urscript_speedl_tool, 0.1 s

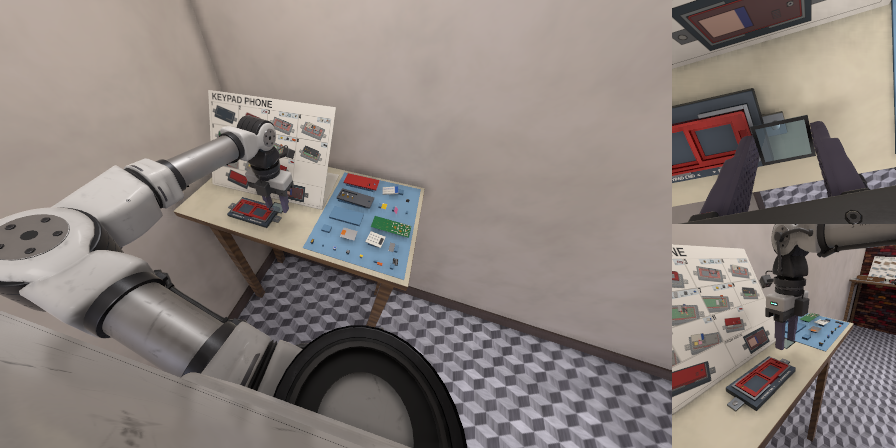R -173 471 466, 0 100 1, 94 1 -34, 44. Camera 530, 0 77 64, 100 0 0

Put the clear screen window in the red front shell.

speedl(in_tool([-0.011, -0.170, 0.013, 0.00, 0.00, 0.00]), a=5)
rq_move(157)
